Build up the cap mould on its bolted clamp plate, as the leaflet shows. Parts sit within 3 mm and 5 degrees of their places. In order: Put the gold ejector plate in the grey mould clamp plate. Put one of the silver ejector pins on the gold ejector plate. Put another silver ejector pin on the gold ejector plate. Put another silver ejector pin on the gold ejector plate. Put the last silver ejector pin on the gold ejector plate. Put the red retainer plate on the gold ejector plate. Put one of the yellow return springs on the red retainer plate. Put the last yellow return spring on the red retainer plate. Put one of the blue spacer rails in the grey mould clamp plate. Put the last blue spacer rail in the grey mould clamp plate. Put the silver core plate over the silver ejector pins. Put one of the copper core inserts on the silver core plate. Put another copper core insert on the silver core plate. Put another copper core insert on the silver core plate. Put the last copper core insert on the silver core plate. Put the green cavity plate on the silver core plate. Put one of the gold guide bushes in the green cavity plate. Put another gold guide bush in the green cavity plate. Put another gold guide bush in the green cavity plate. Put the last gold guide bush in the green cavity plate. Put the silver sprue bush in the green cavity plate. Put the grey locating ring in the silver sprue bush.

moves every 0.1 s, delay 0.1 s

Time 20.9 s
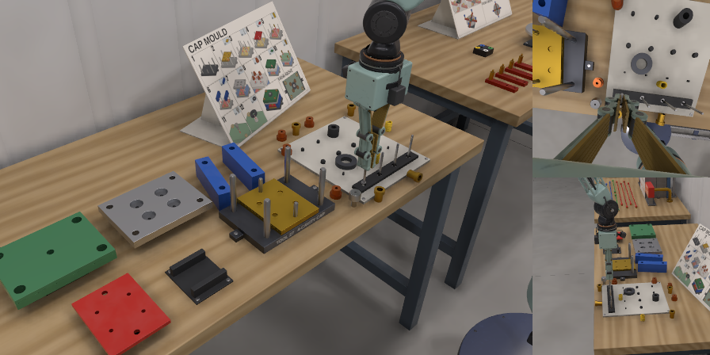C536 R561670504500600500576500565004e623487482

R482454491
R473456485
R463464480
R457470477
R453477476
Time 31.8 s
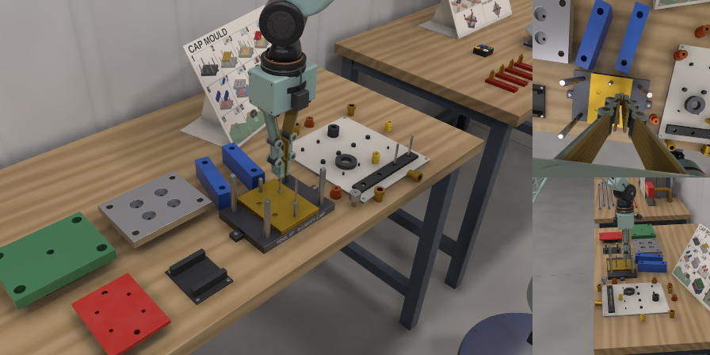C536 R511670492500600500576500566004e595505476

R500503500
R500503500
hold
hold
R500500500500500500520
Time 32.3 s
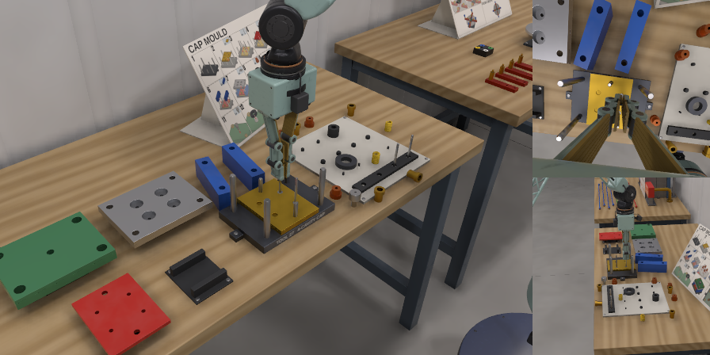C536 R511671492500600500576500566004e595505476

R500499500
hold
R500497500
R500491500
R501483501
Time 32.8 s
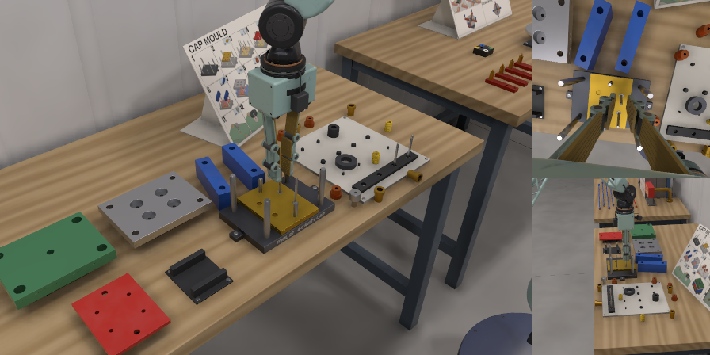C536 R511669492500600500576500566026e596504475

R506476503
R514473506
R528477512
R541485519
R548494523
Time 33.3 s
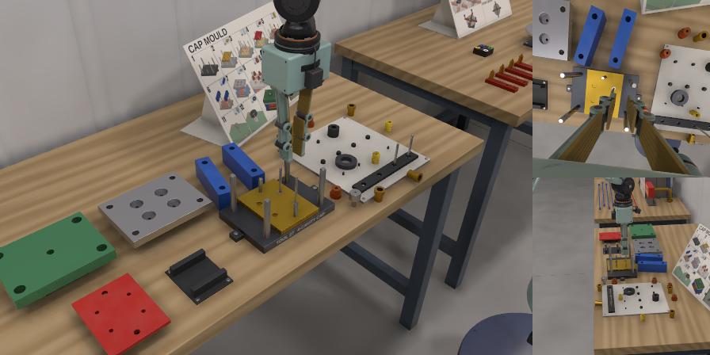C536 R522658496499600500575501566026e608495477

R551497523
R552499523
R552499523
R552500523
R551500524
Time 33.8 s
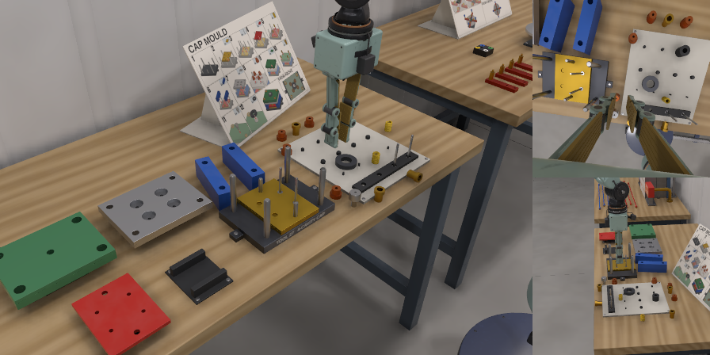C536 R549657508498600499575502566026e626486482

R551500524
R551500523
R551502522
R549504522
R540509518
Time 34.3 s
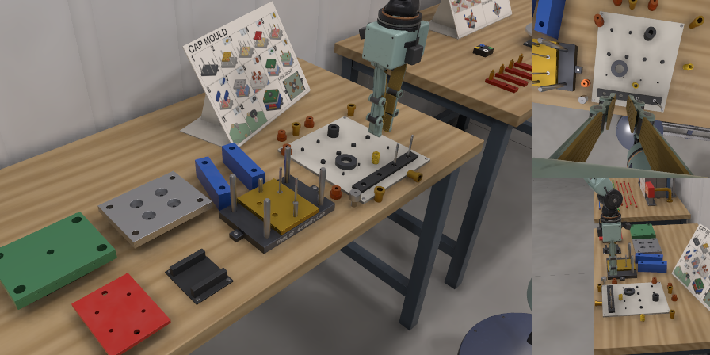C536 R575658520498600499575502566026e641480486

R530514514
R517515508
R509513504
R503508501
R500505500
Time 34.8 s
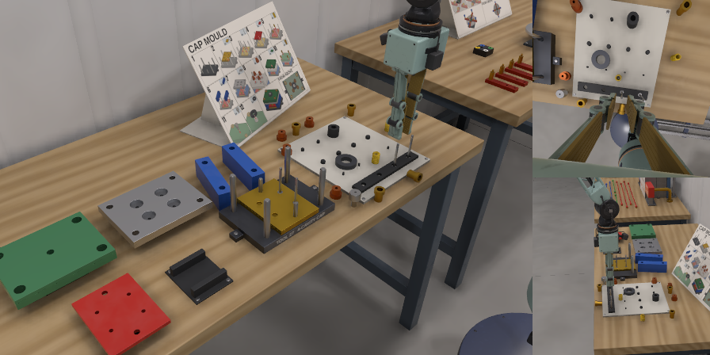C536 R584664524499600499576501565026e641481490

hold
R500501500
hold
hold
R500508500
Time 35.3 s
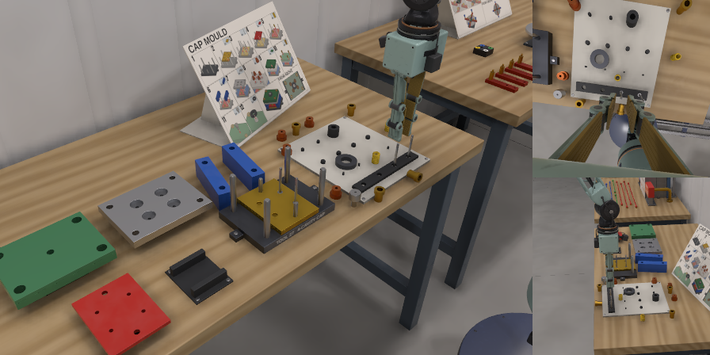C536 R584664524500600500575500566026e640481490

R500517500
R500524500
R500523500
R500517500
R500511500
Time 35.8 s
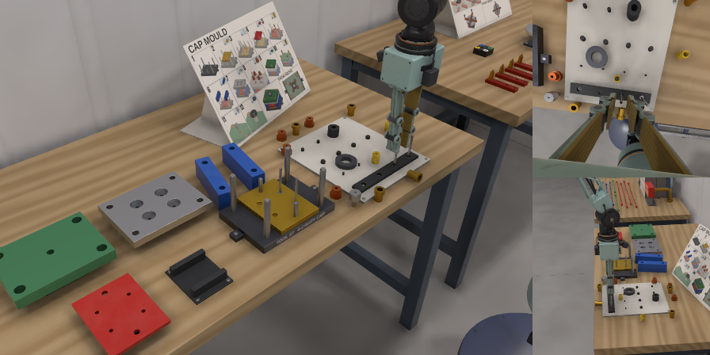C536 R584675524501600499576500566026e632486495

hold
hold
R500500500
hold
hold
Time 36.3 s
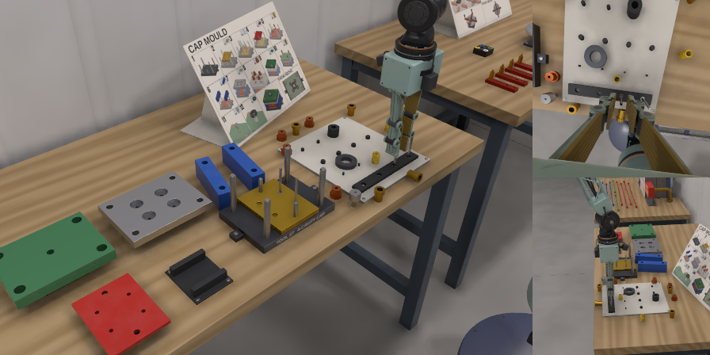C536 R584676524500600500576500566026e631487496

hold
R500500500500500500474
hold
hold
hold
hold
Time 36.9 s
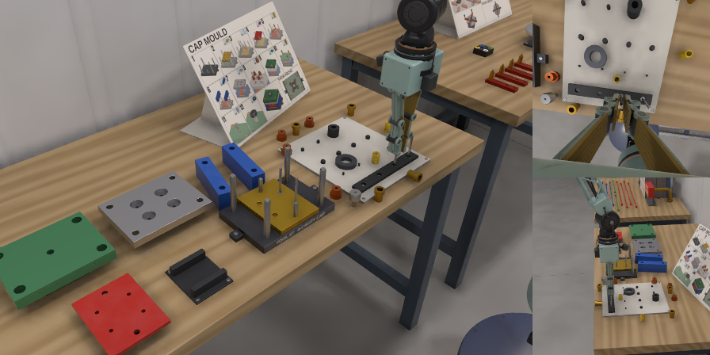C536 R584676524500600500576500566005e631487496

hold
R500496500
R500488500
R495479496
R486471490
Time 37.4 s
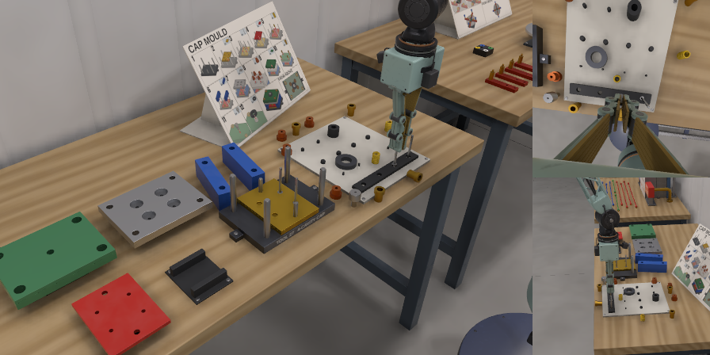C536 R584671523500600500576500565004e635484493

R475469483
R466472477
R460478473
R458481471
R457482471
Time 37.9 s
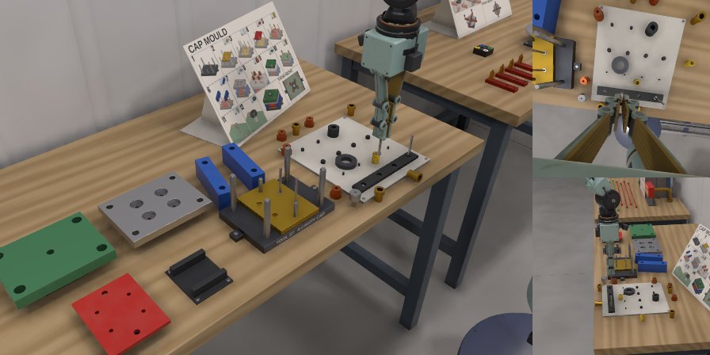C536 R566657512501600501576498565004e635482482

R457483470
R457484470
R457484470
R457483471
R457484470
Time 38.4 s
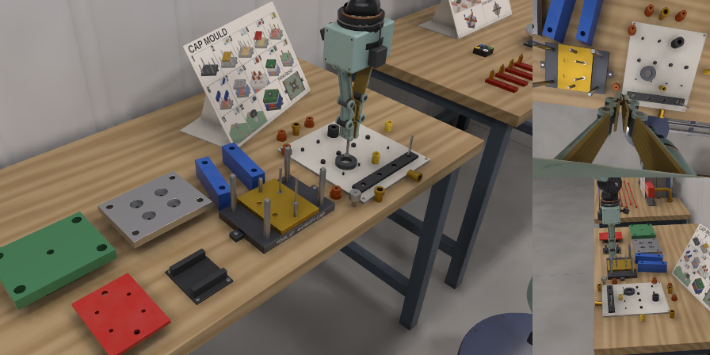C536 R544648496501600501576498565004e628484474

R456487470
R455490470
R455494470
R455499469
R457509470
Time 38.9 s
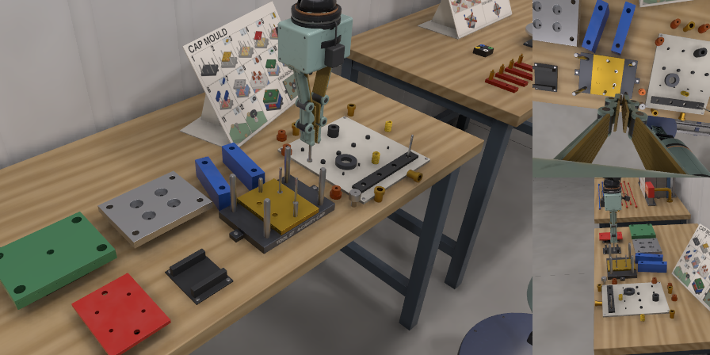C536 R521643481502600501576498565004e615490467

R461521473
R470533480
R481542487
R490544494
R496539498
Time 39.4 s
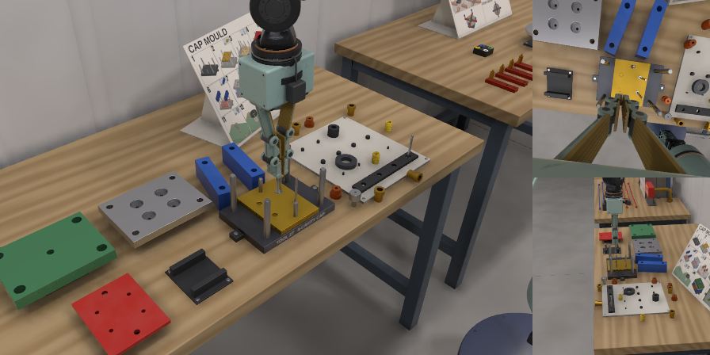C536 R507659472502600500575498566004e598501464

R499528500
R500517500
R501511500
R501506500
hold
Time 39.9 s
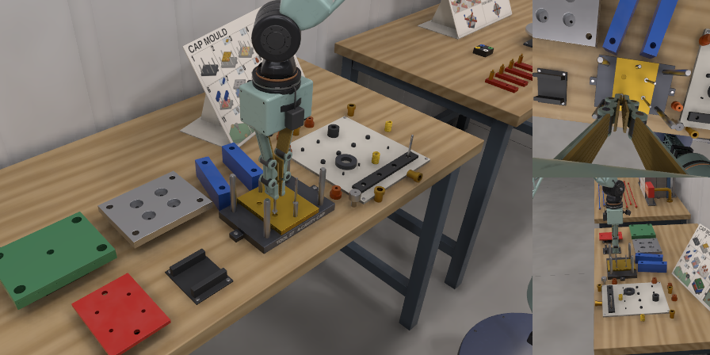C536 R507669471500600500576500566004e594505465

hold
hold
R499502500
R500503500
R500504500
R500503500
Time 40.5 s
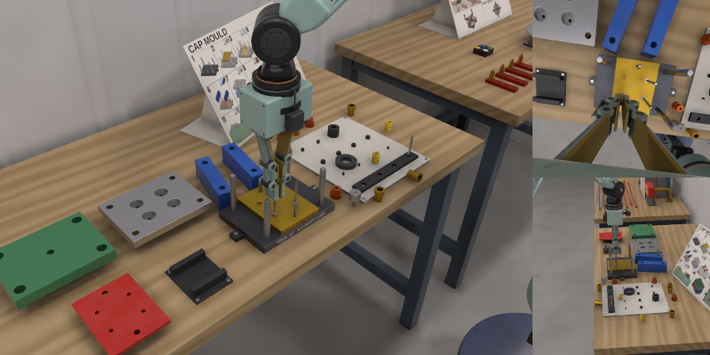C536 R507670471500600500576500566004e593505465

R500504500
R500503500
hold
hold
R500500500500500500520
R500499500
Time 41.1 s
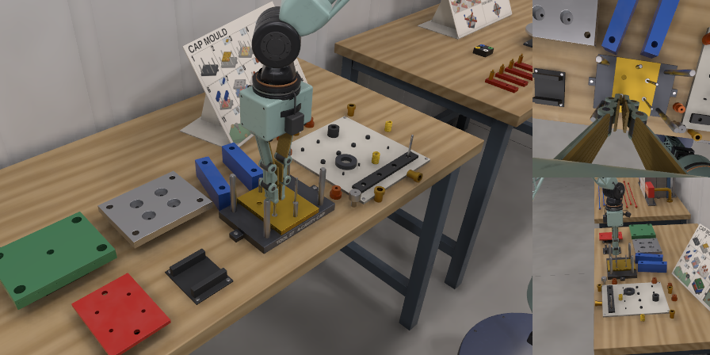C536 R507671471500600500576500566004e593506465

hold
R500497500
R500492500
R501484500
R503474502
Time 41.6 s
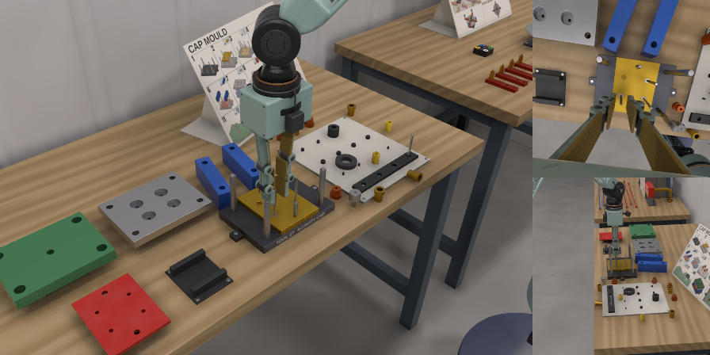C536 R507668471500600500576500566026e595504464

R508469506
R520473515
R533481524
R541490529
R543495530
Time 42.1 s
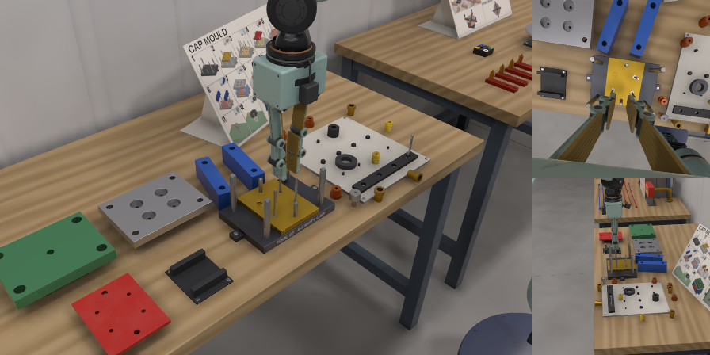C536 R517656479499600500575501566026e609494468

R543500532
R544501533
R544501532
R544501531
R544501532
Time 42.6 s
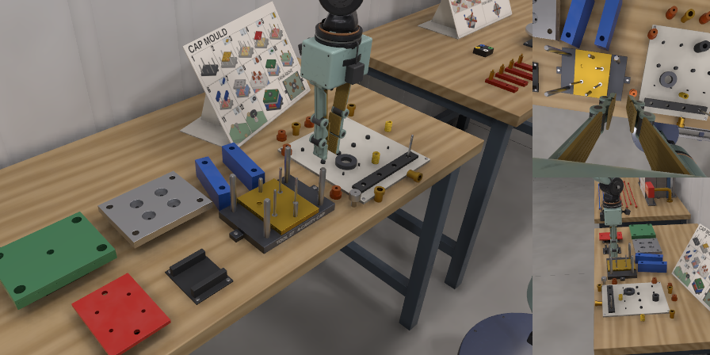C536 R540655495498600499575502566026e624486476

R544501532
R544501532
R544502531
R544502532
R544501532
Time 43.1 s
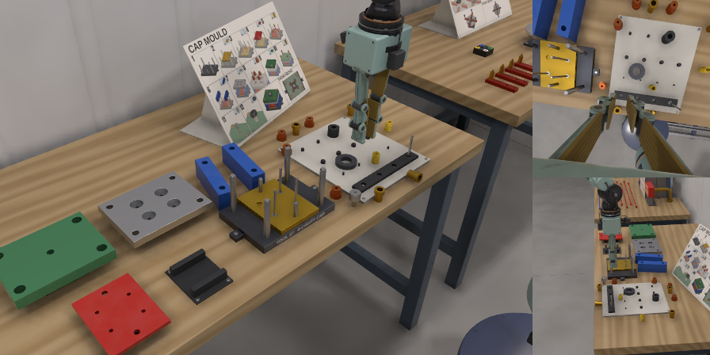C536 R564656511498600498575502566026e637481483

R544501532
R544502531
R543504531
R540507529502500498500
R533512524
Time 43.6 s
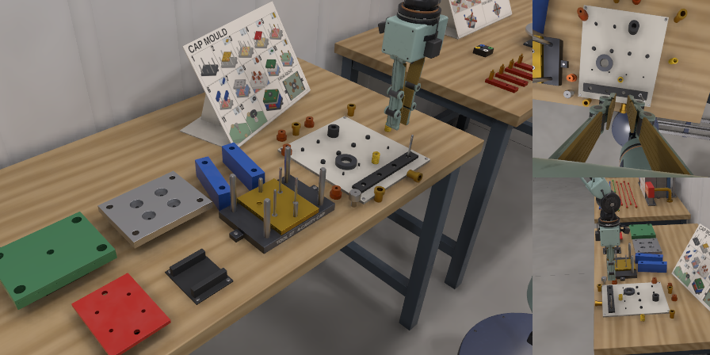C536 R587657527498600498575503566026e648478490

R524515517
R514515510
R506511505
R502508502
R501505500
